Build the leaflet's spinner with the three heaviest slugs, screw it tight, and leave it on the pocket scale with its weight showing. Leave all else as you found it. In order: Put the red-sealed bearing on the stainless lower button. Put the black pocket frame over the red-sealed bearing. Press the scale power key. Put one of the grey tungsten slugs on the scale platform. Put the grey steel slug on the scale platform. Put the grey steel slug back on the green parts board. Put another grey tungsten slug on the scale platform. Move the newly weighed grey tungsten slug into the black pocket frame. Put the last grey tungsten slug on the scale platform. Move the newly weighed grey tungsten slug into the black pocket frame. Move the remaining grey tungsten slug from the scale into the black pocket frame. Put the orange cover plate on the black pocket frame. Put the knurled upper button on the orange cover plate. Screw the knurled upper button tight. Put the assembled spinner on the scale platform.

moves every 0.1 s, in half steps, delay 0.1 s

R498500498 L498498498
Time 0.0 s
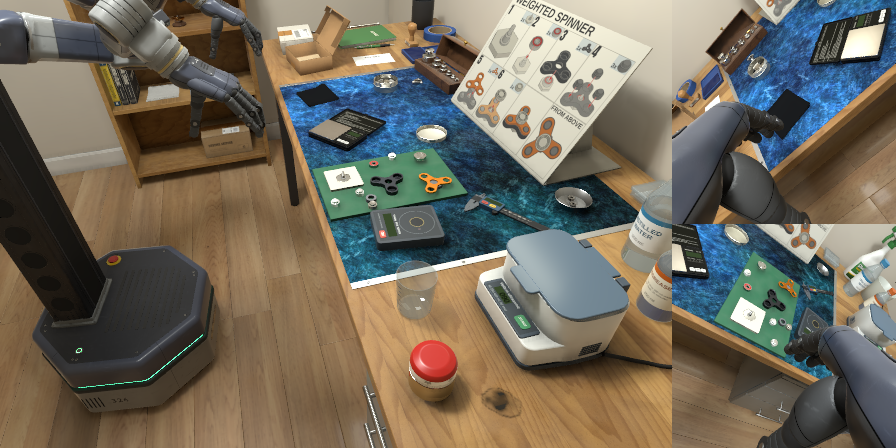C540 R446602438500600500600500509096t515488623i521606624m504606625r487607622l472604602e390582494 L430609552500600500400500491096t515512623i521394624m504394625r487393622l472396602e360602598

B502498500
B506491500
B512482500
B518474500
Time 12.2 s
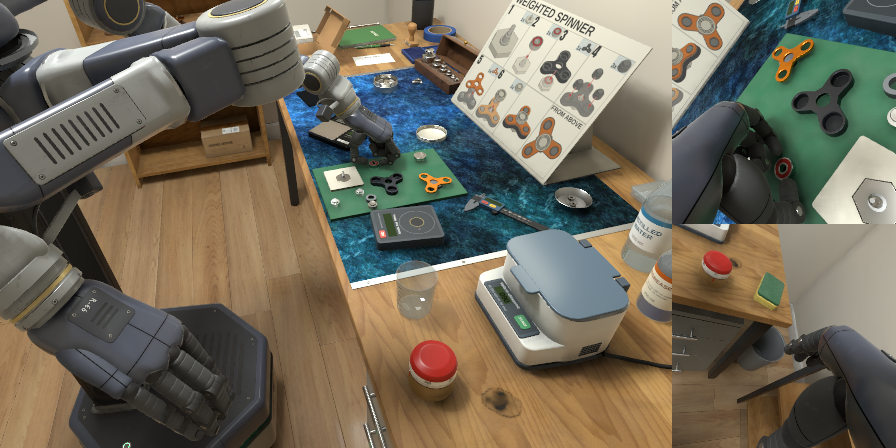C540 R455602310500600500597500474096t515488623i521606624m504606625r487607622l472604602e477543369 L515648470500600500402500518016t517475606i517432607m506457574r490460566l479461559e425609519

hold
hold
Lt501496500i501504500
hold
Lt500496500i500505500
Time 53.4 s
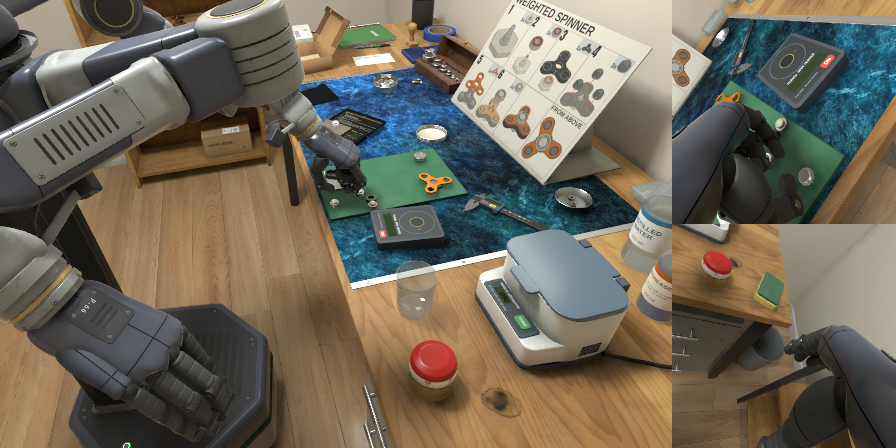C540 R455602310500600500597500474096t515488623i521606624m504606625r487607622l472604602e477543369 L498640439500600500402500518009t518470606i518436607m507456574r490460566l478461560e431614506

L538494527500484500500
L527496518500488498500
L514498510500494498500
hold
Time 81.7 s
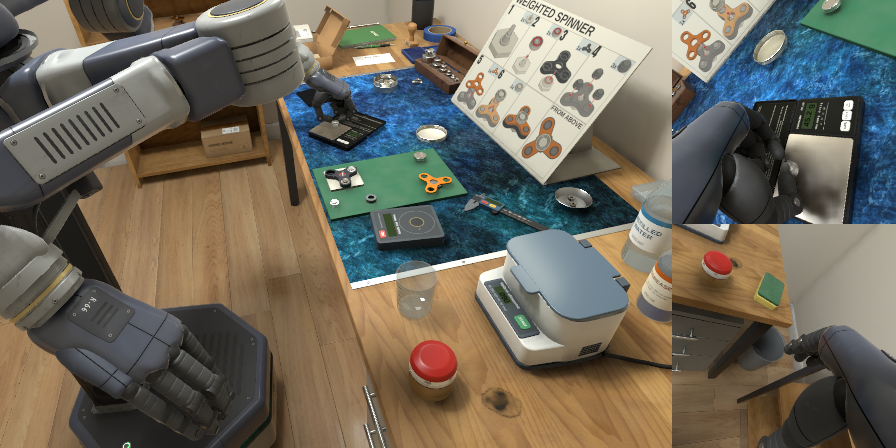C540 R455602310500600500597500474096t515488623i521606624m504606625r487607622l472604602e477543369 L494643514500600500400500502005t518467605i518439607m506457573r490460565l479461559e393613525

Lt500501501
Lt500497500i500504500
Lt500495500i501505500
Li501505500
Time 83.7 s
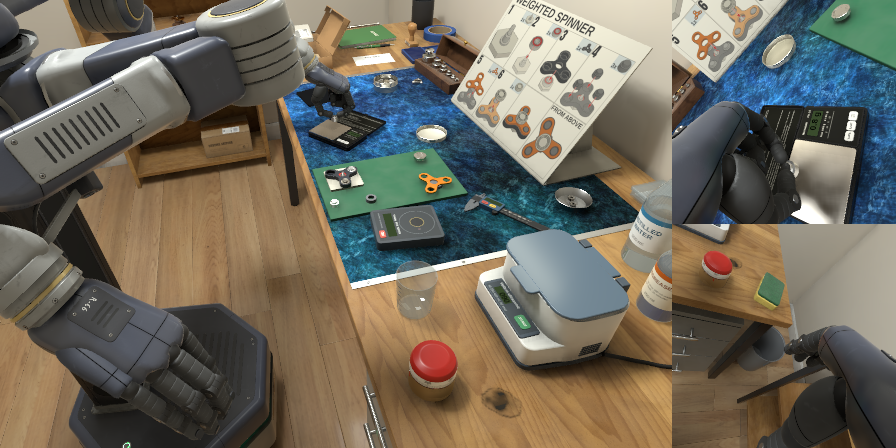C540 R455602311500600500597500474096t515488623i521606624m504606625r487607622l472604602e477543369 L494638512501600499400501492002t518466606i519443608m507456564r490459558l478459552e394614523

L492492430495470495500e511528462
L492492412497472494500e519528459
L493494404497472494500e526528454
L493496406495470495500e532524453
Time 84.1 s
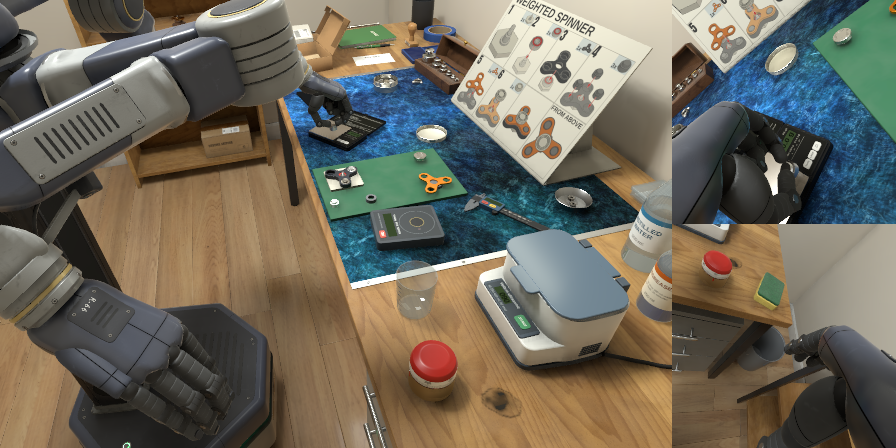C540 R455602310500600500597500474096t515488623i521606624m504606625r487607622l472604602e477543369 L493637494507600496405505470002t518466606i519443608m507455564r490459557l478459552e398621514

L492496412495468495500e536520455
L490496417495466495500e543516458
L490496417495466495500e549510463
L493496420495468495500e556502468
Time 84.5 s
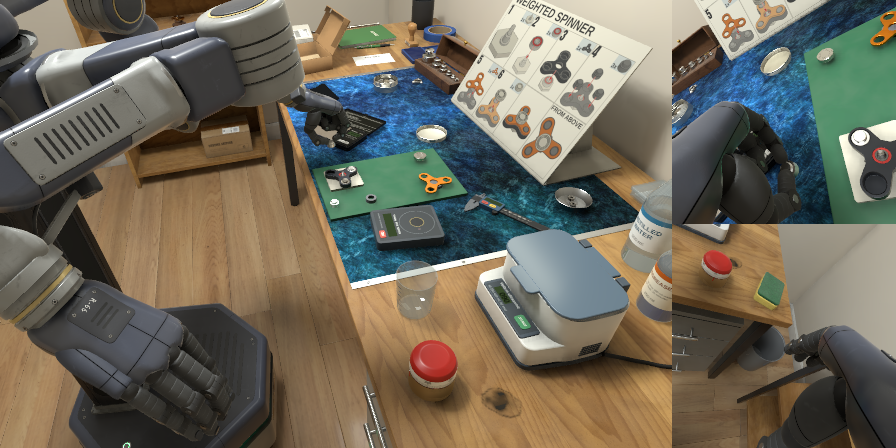C540 R455602310500600500597500474096t515488623i521606624m504606625r487607622l472604602e477543369 L491636474512599495416507446002t518466606i519443608m507455564r490459557l478459552e407624504

L494498426495470495500e560496469
L496498440497476494500
L496498456497482496500
L497498478
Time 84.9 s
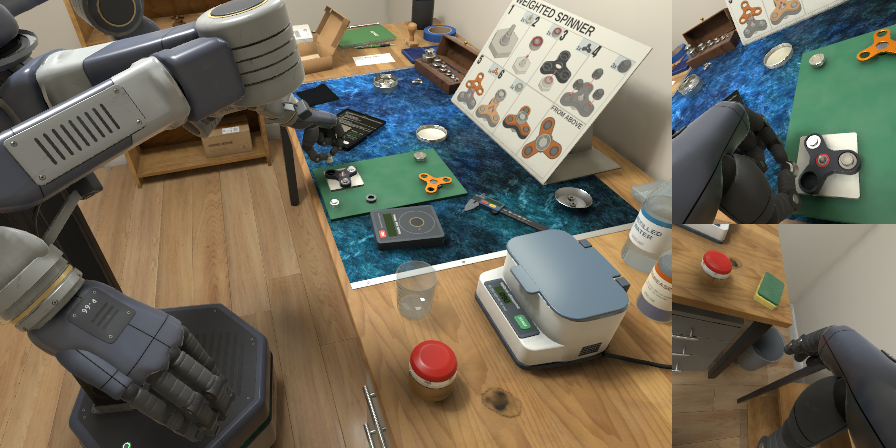C540 R455602310500600500597500474096t515488623i521606624m504606625r487607622l472604602e477543369 L491636461516599495428509431002t518466606i519443608m507455564r490459557l478459552e417624498

L497498494
hold
hold
hold
hold
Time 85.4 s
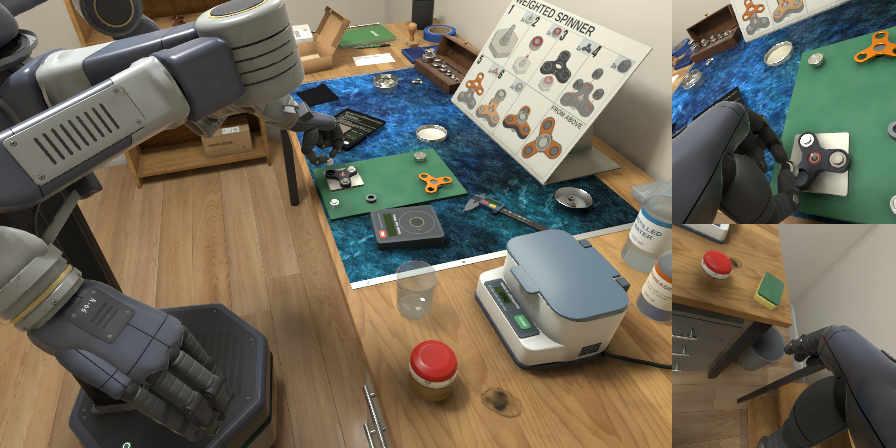C540 R455602310500600500597500474096t515488623i521606624m504606625r487607622l472604602e477543369 L491636460516599495428508431002t518466606i519443608m507455564r490459557l478459552e418624498

L498500502
hold
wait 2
L500510500
L500520500
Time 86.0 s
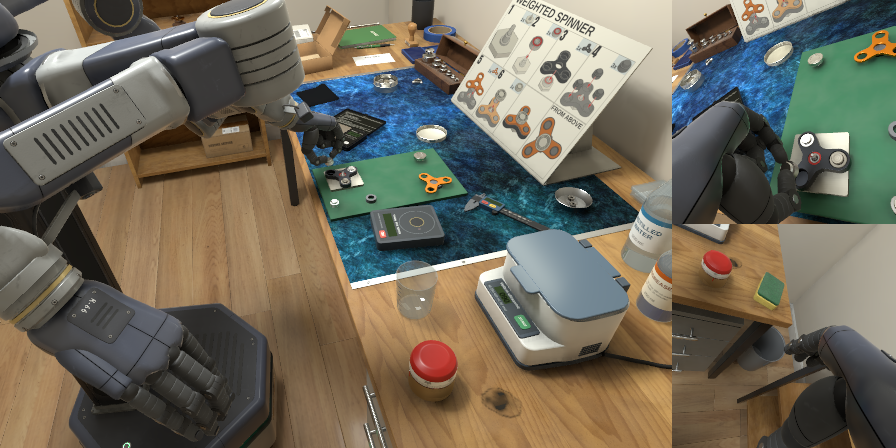C540 R455602310500600500597500474096t515488623i521606624m504606625r487607622l472604602e477543369 L491636460516599495428508431002t518466606i519443608m507455564r490459557l478459552e417624498

L500520502
L498516502
L498512500
L498506500
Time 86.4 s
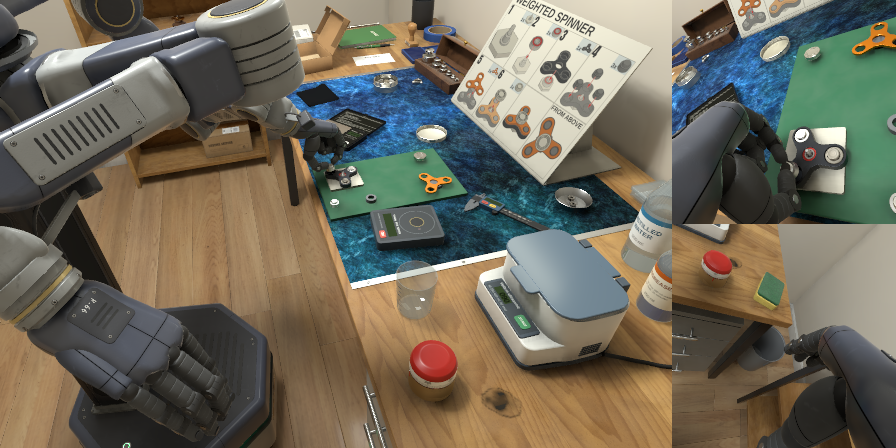C540 R455602310500600500597500474096t515488623i521606624m504606625r487607622l472604602e477543369 L491641460516599495428508431002t518466606i519443608m507455564r490459557l478459552e414625497

L496504503501500504500
L496504503503500508500
L500504500504500516500
L504504499507500521500
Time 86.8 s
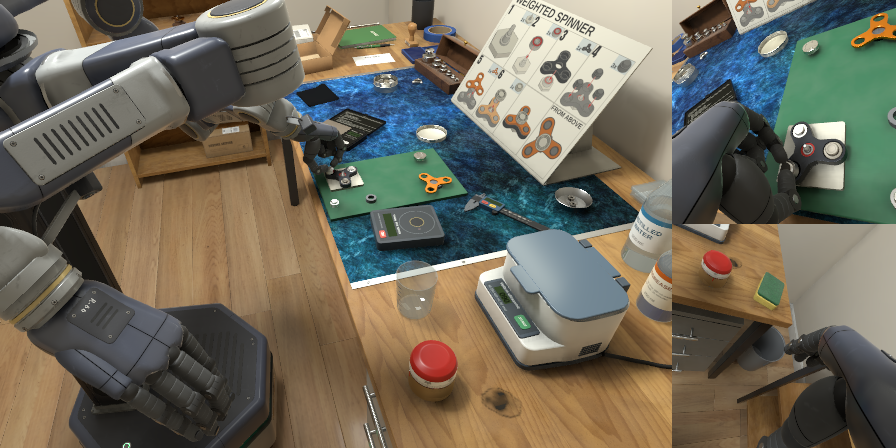C540 R455602310500600500597500474096t515488623i521606624m504606625r487607622l472604602e477543369 L490642460512599497428506431002t518466606i519443608m507455564r490459557l478459552e418624497

L504504499506500517500
L500504500504500512500t500497499i500503499r500499500
L498502500t500499500i500501500
Lt500501500i500499500r500501500
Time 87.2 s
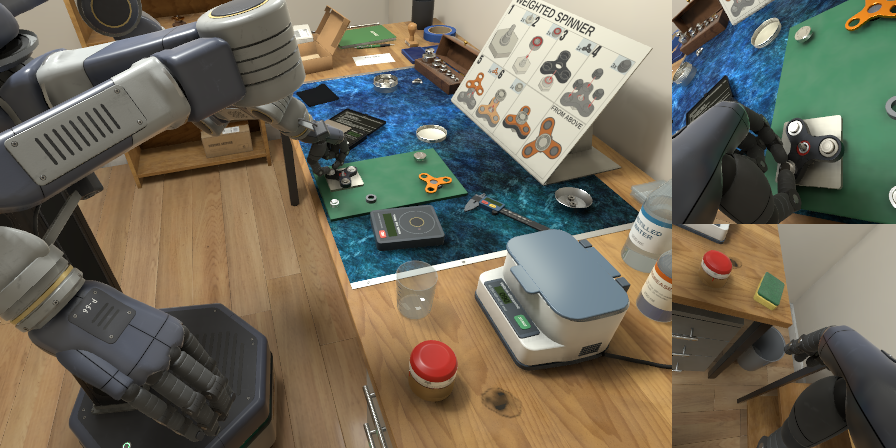C540 R455602310500600500597500474096t515488623i521606624m504606625r487607622l472604602e477543369 L491643460500600500428500431002t518466606i519443608m507455564r490458557l478459552e424622497

Lt500503500i500498499r500501500
Li500495500m500500501r500501501l500500501
Lt500501500m500501505r500500503l500501504
Lm500500506r500501504
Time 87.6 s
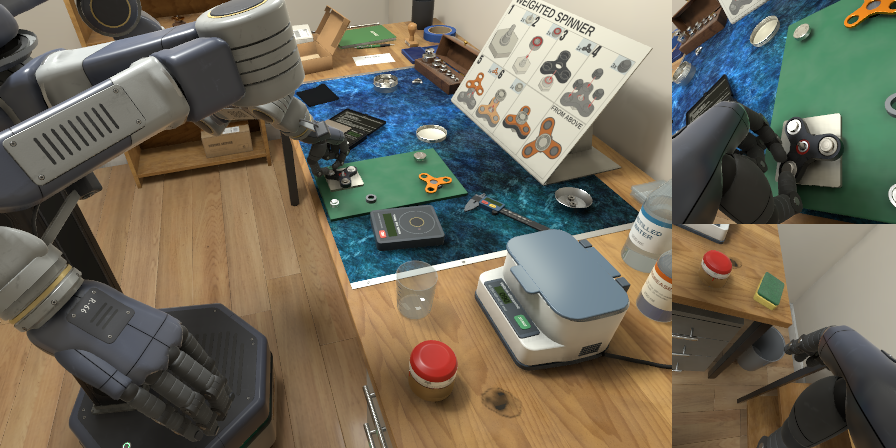C540 R455602310500600500597500474096t515488623i521606624m504606625r487607622l472604602e477543369 L491643460500600500428500431006t518468606i519439608m507455565r490459558l478459553e424622497

Lm500500506l500500502
Li499500499m500500505r500500502l500500502
Lr500500502
Lm500500502
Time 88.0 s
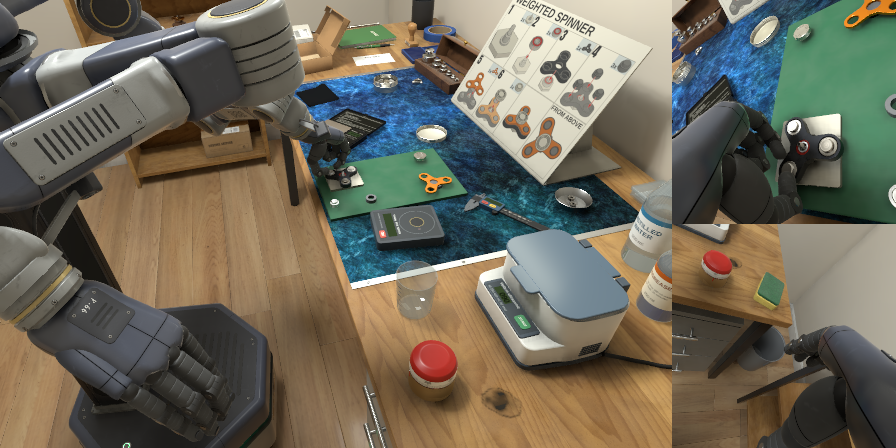C540 R455602310500600500597500474096t515488623i521606624m504606625r487607622l472604602e477543369 L491643460500600500428500431006t518468606i518438608m507456572r490460562l478460556e424622497

L498498500r500500502l500500502
L498494500r500500502
L498486500r500500503l501501502
L498480500
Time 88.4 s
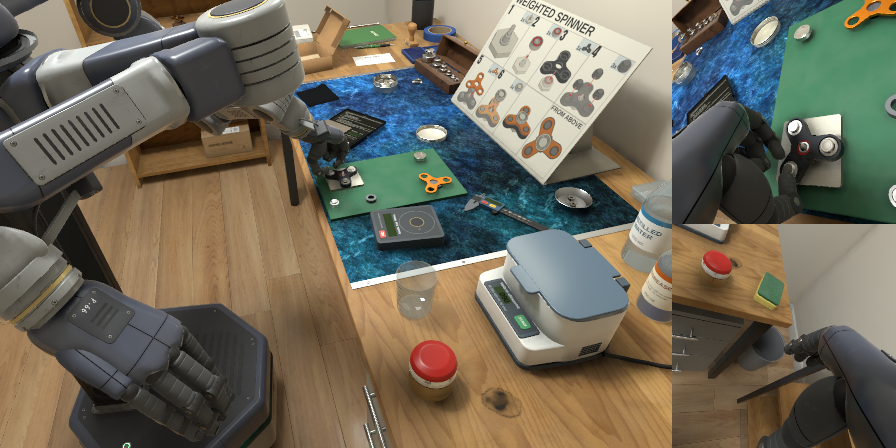C540 R455602310500600500597500474096t515488623i521606624m504606625r487607622l472604602e477543369 L491642460500600500428500431006t518468606i518438608m507456574r490460565l478460559e424621497

L502476500t500505500i500496500m500500501e521488505
L520484499t499508501i499493500e531484504
L542494496500502500500e536480499
L563500491500504500500t499504500e546474494
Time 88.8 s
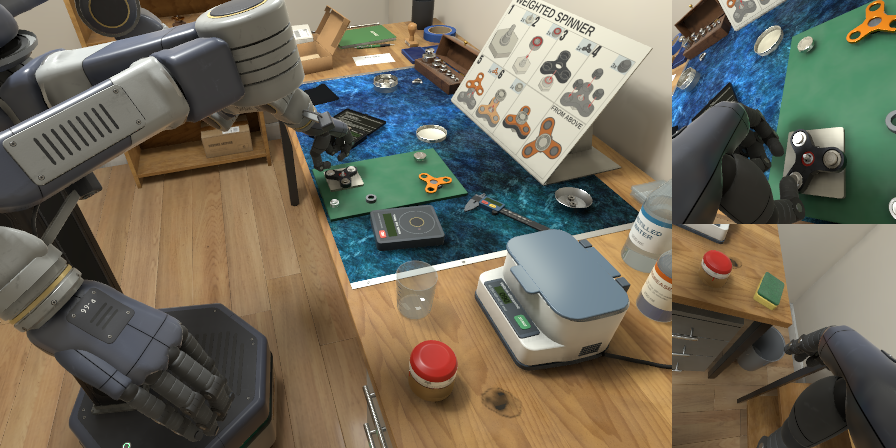C540 R455602310500600500597500474096t515488623i521606624m504606625r487607622l472604602e477543369 L496639460500600500427500431016t517475607i517432608m507456574r491460566l479461560e430618497

L581500491500504500500e555466490
L593500489500504500500e561462486
L599500486498506498500e560458480
L599500486498506498500e557454474
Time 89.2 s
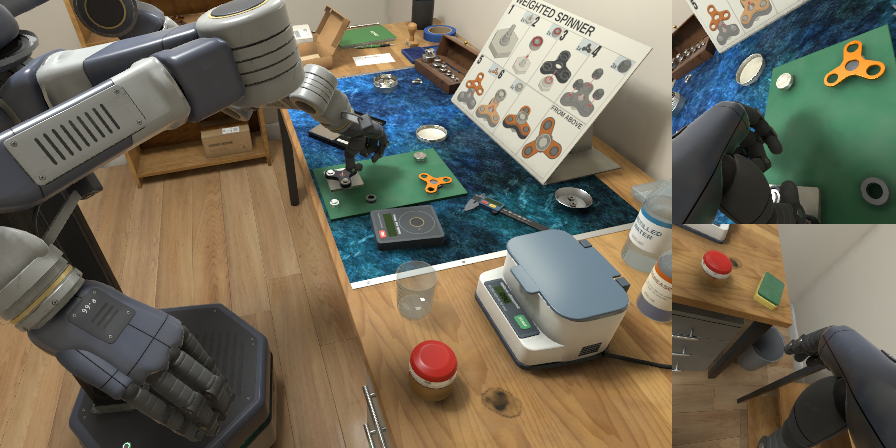C540 R455602310500600500597500474096t515488623i521606624m504606625r487607622l472604602e477543369 L516639457499600500425500434018t517476607i517431608m507456574r491460566l479461560e443610494

L597498489500506498500e554452470
L591498489500506498500
L581498491500504498500
L562500493500504498500
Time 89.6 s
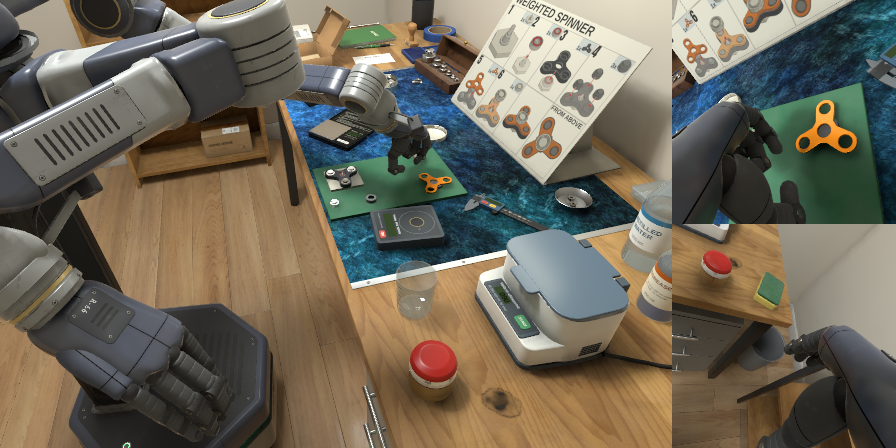C540 R455602310500600500597500474096t515488623i521606624m504606625r487607622l472604602e477543369 L536639454499600500423499437018t517476607i517431608m507456574r491460566l479461560e455599486

L542500496
L520498499
hold
hold
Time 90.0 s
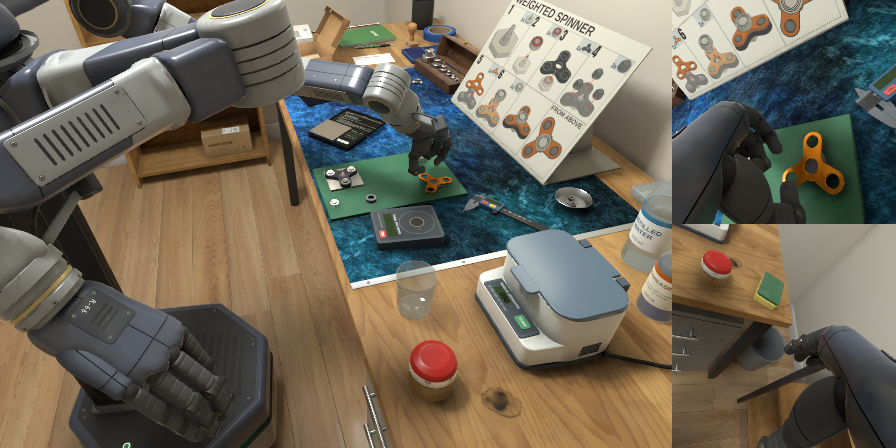C540 R455602310500600500597500474096t515488623i521606624m504606625r487607622l472604602e477543369 L542639453499600500422499438018t517476607i517431608m507456574r491460566l479461560e457596483

hold
hold
hold
L496514503
L494528501
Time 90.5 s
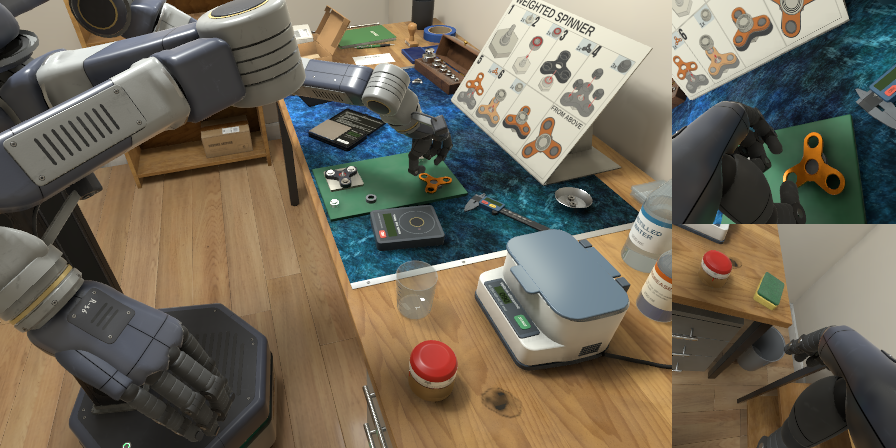C540 R455602310500600500597500474096t515488623i521606624m504606625r487607622l472604602e477543369 L542640453500600500422500438018t517476607i517431608m507456574r491460566l479461560e457596483

L494528501
L496520501
L498514500
L498508502
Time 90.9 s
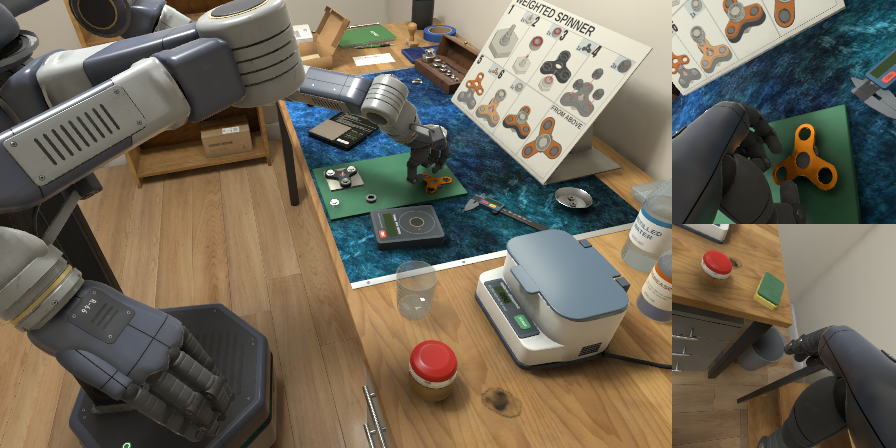C540 R455602310500600500597500474096t515488623i521606624m504606625r487607622l472604602e477543369 L542645453500600500422500438018t517476607i517431608m507456574r491460566l479461560e456598482

L498504502
hold
hold
Lt501496500i501504500
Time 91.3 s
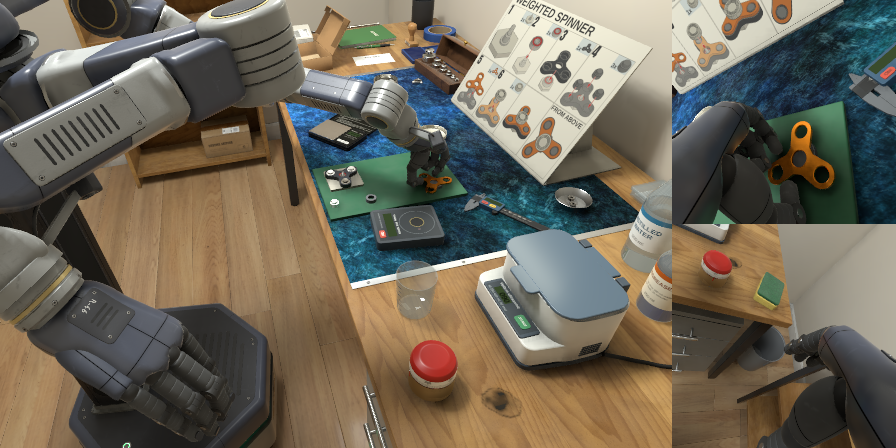C540 R455602310500600500597500474096t515488623i521606624m504606625r487607622l472604602e477543369 L542646453500600500422500438018t517476607i517431608m507456574r491460566l479461560e456598482

Lt501495500i501505500
Li501505500
Lt500497500i500505500
Li500505500
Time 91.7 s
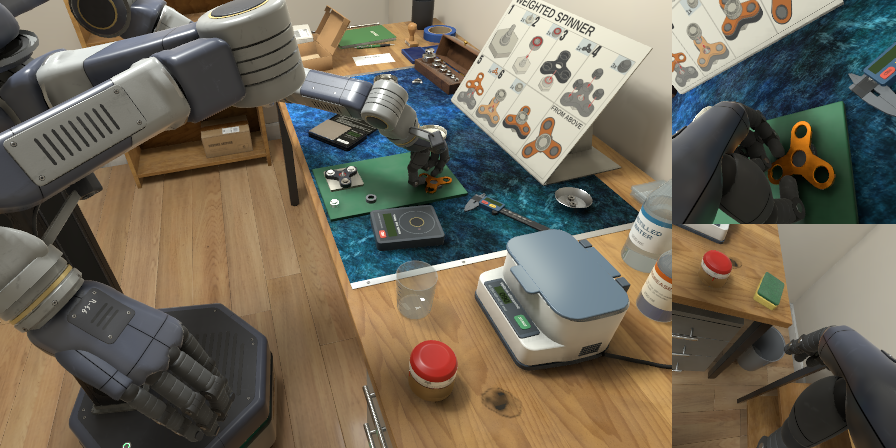C540 R455602310500600500597500474096t515488623i521606624m504606625r487607622l472604602e477543369 L542646453500600500422500438010t518471607i518437608m507456574r491460566l479461560e456598482

Lt500498500i500505500
Lt500497500i500505500
Lt500500499i500501500
Lt500499498i500502498m500500499r500500499l500500499
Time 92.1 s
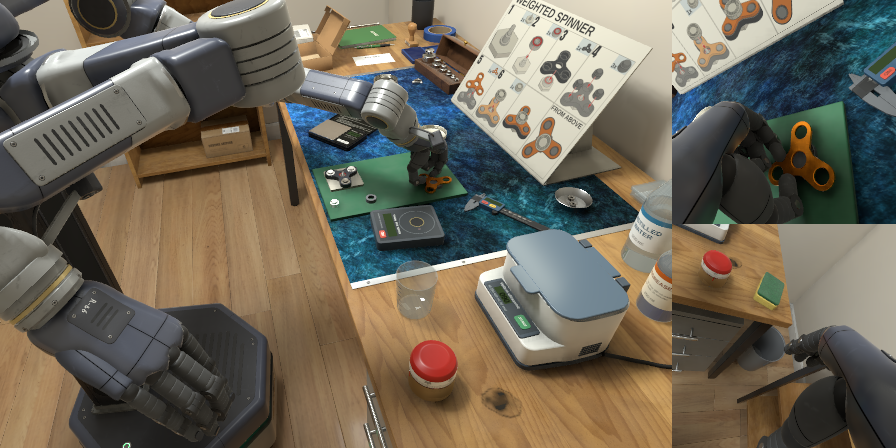C540 R455602310500600500597500474096t515488623i521606624m504606625r487607622l472604602e477543369 L542646453500600500422500438006t517470607i518441608m507456574r491460566l479461560e456598482

Lt501496497i501504497m500500497r500500497l500500497
Lt501495498l501500497
Lt500495498i501505498m500500497r500500497
Li501506498m500500497r500500497l501499498
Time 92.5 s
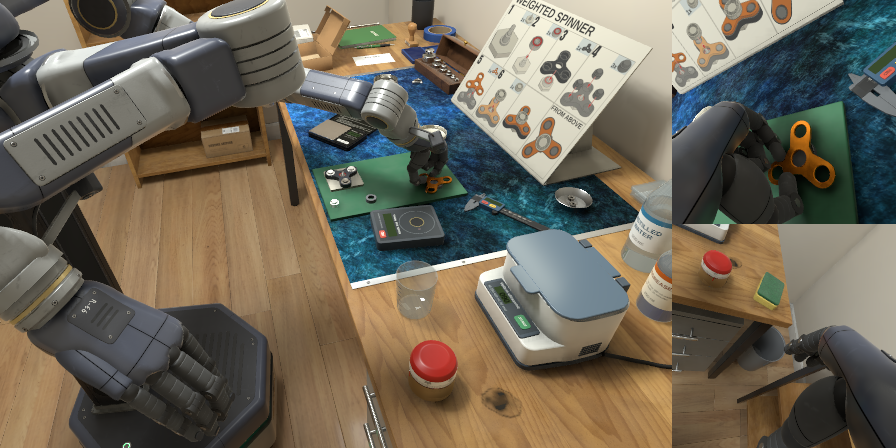C540 R455602310500600500597500474096t515488623i521606624m504606625r487607622l472604602e477543369 L542646453500600500422500438005t518468606i518440608m507456571r491460563l479461557e456598482

Lm500500497l500500498
Lm500500497r499500497l500500498
L498498502m500500497r499500497l500500498
L498494502
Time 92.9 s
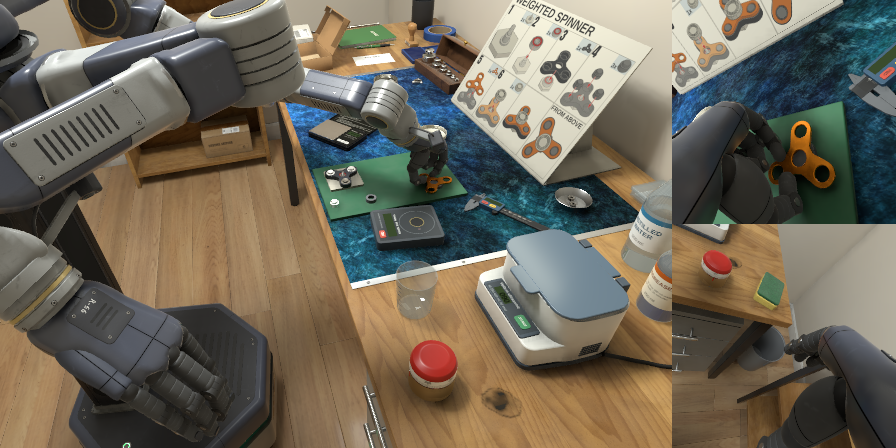C540 R455602310500600500597500474096t515488623i521606624m504606625r487607622l472604602e477543369 L542646453500600500422500438005t518468607i518440608m507456567r490460560l479460554e456598482

L498488502m500500497r500499497l500499498
L498482500
L498480500500502500500i501506497m500500497l500499498
L496482501500514500500
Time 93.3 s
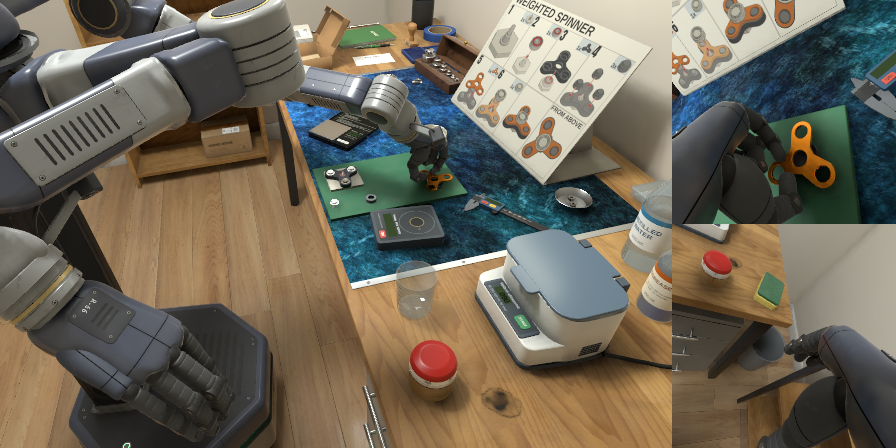C540 R455602310500600500597500474096t515488623i521606624m504606625r487607622l472604602e477543369 L542643453500600500421500438005t518468607i518440608m507456564r490459557l478459552e456598483

L494486503500528500500m500499499r500498499l500499499e490506532
L488492504500534500500e483512539
R498498502 L484494504500536500500e479516539
L478494505498538500500
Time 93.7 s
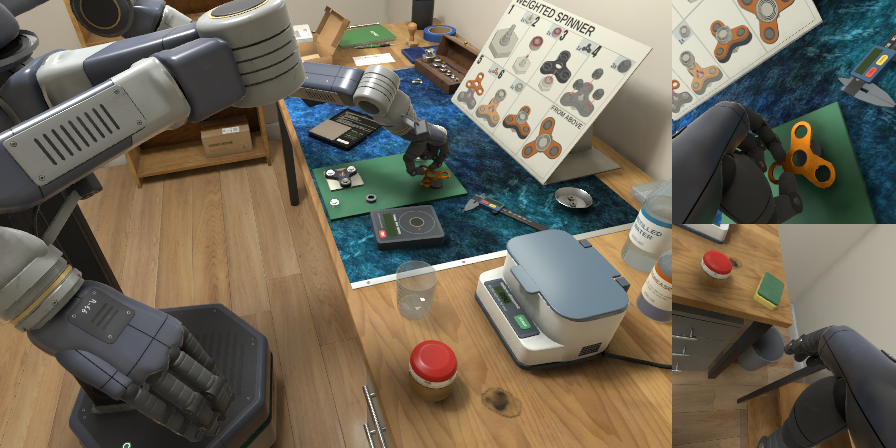C540 R455602310500600500597500474096t515488623i521606624m504606625r487607622l472604602e477543369 L540641453500600501409500459005t518468607i518440608m507455563r490458556l478458551e453600490

L475494506498536500500
L469494506500536500500
L463496507500536500500
L457494508498536500500
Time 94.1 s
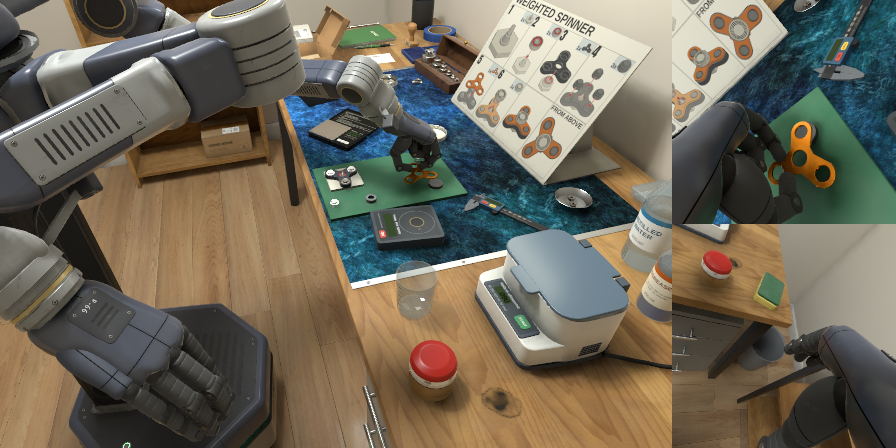C540 R455602310500600500597500474096t515488623i521606624m504606625r487607622l472604602e477543369 L534640455500600500401500486005t518468607i518440608m507455563r490458556l478458551e446605499

L451494509500536500500
L447496511500536500500e459518538
L445496512498536500500e457516536
L449496511498536502500e460514530
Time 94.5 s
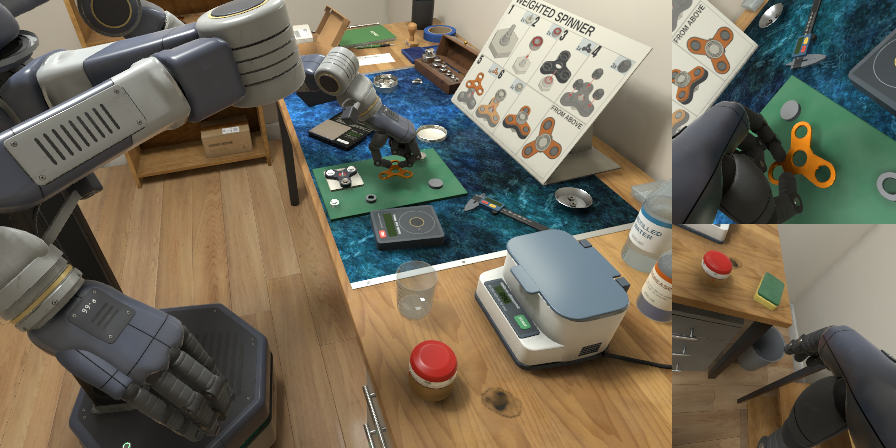C540 R455602310500600500597500474096t515488623i521606624m504606625r487607622l472604602e477543369 L522639457500600500401500514005t518468607i518440608m507455563r490458556l478458551e436610507

L455498508500536502500e465510525
L459498508500536500500e471506524
L463496507500538500500e475502522
L463496507500538502500e478500519
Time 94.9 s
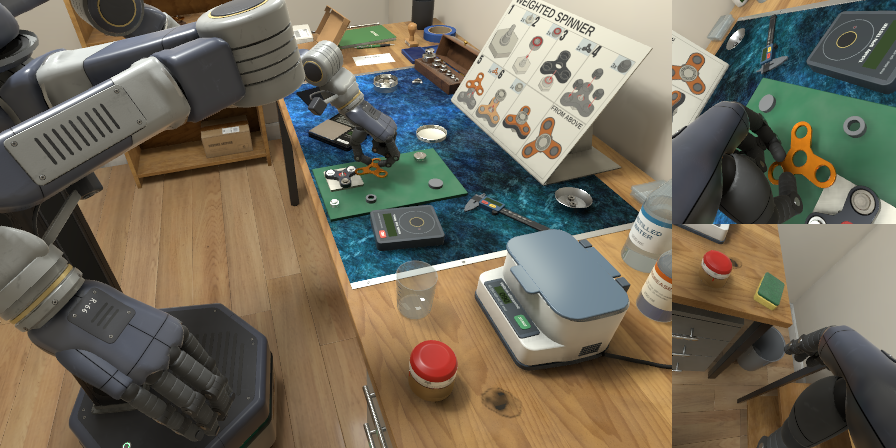C540 R455602310500600500597500474096t515488623i521606624m504606625r487607622l472604602e477543369 L513639458501600500409500541006t518468607i518440608m507455563r490458556l478458551e429612512

L463498507500536502500e480500519
L463498509500536500500
L463498509500536500500
L465498507498534502500
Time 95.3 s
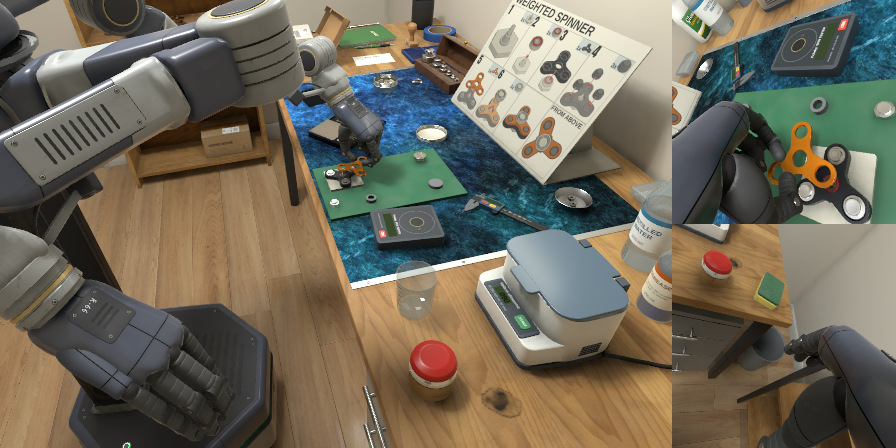C540 R455602310500600500597500474096t515488623i521606624m504606625r487607622l472604602e477543369 L505639460501600500424500565006t518468607i518440608m507455563r490458556l478458551e424612516

L468496504498530502500
L480498505500520500500
hold
hold
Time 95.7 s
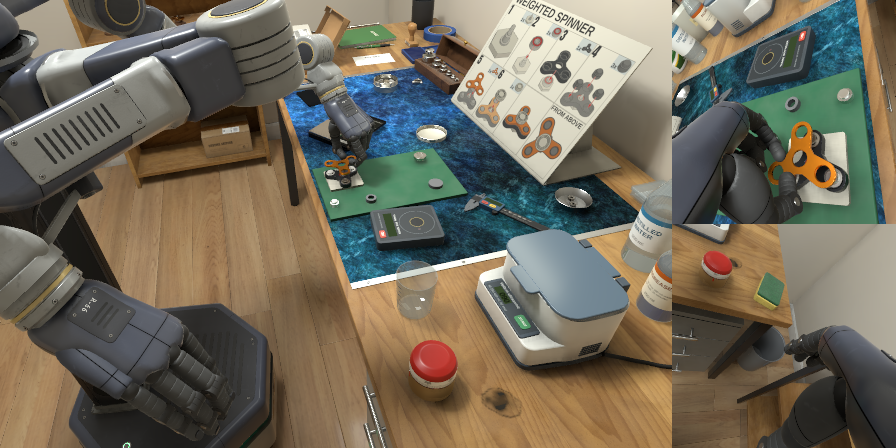C540 R455602310500600500597500474096t515488623i521606624m504606625r487607622l472604602e477543369 L501638461500600500435500576006t518468607i518440608m507455563r490458556l478458551e422612517

hold
L500508500500498500500
L502518500
L500518498500498500500
